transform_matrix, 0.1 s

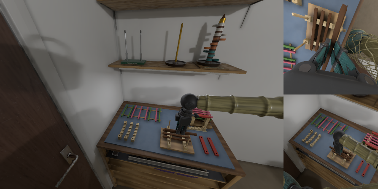R 523 -305 176, 0 0 -100, -95 31 0, 13. Base. Camera 140 -11 694, 86 -9 -51, -11 -99 0
matrix: -0.311 -0.950 0.000 0.523 -0.950 0.311 -0.001 -0.305 0.001 -0.001 -1.000 0.176; gripper: 0.013
base: 0.000 0.000 0.000

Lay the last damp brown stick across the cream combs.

matrix: -0.302 -0.953 -0.001 0.523 -0.953 0.302 -0.006 -0.305 0.006 -0.001 -1.000 0.145; gripper: 0.012
